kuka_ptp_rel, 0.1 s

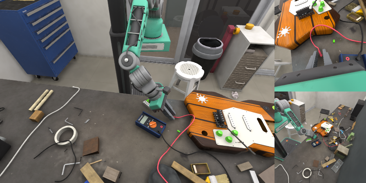R joints 106 55 8 73 -46 30 124, 119 -603 21, 59 -22 -78, -35 -94 0, 21. Torso joints 533. Camera -51 -974 601, 0 68 -74, 100 -1 -1

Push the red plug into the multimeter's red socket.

PTP_REL {A1 0.02, A2 0.01, A3 -0.06, A4 -0.05, A5 -0.09, A6 0.13, A7 0.07}
GRIP(0.0)
